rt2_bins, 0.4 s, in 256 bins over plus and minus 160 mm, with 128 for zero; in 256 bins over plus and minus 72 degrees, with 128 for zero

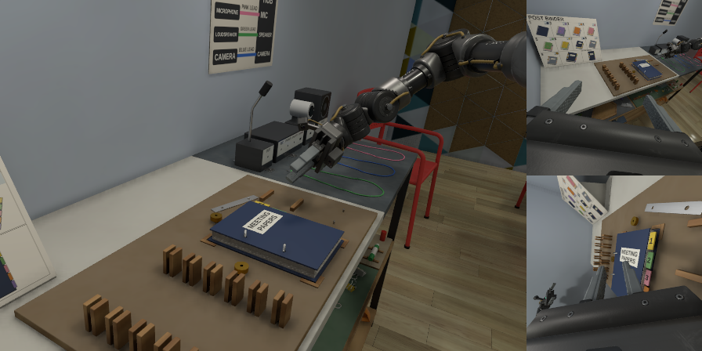R 497 -322 123, 51 77 -38, 17 -53 -83, 30. L 356 377 308, 62 -70 -37, -77 -64 -7, 110. Base. Camera 448 435 419, 14 -91 -38, -98 -19 9

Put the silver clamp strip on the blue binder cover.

0 148 125 130 106 123 146 186 128 128 128 128 128 128 0 128 128 128
